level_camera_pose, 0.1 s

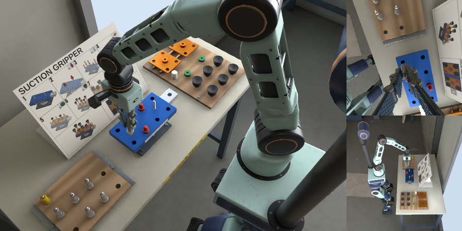R -133 797 528, -1 100 -1, -78 0 63, 12. Base. Camera 1794, 0 82 57, 100 0 0
R467699382499600499422500563012 B500500500

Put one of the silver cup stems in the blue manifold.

R471697395500600500422500563000
